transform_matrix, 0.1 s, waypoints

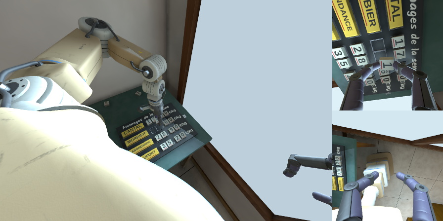R 293 -181 1135, 0 0 -100, -18 -98 0, 40, tips 0 -29 146, 0 28 147. L 300 297 925, 1 0 -100, 44 90 1, 25, tips 0 19 145, 0 -23 146. Base. Head 40 52. Camera 74 49 1437, 47 39 -79, 64 -77 0
right matrix: 0.984 -0.178 0.004 0.293 -0.178 -0.984 0.000 -0.181 0.004 0.000 -1.000 1.135; gripper: 0.040; thumb: 0.000 -0.029 0.146; index: 0.000 0.028 0.147
left matrix: -0.897 0.442 0.009 0.300 0.442 0.897 0.001 0.297 -0.008 0.005 -1.000 0.925; gripper: 0.025; thumb: 0.000 0.019 0.145; index: 0.000 -0.023 0.146
base: 0.000 0.000 0.000
head: 0.697 0.912

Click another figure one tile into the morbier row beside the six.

right matrix: 0.984 -0.177 0.006 0.293 -0.177 -0.984 -0.002 -0.180 0.006 0.001 -1.000 1.134
left matrix: -0.948 0.318 -0.002 0.286 0.318 0.948 -0.006 0.281 0.000 -0.006 -1.000 0.912; gripper: 0.011; thumb: 0.000 -0.013 0.128; index: 0.000 0.023 0.118
head: 0.693 0.912
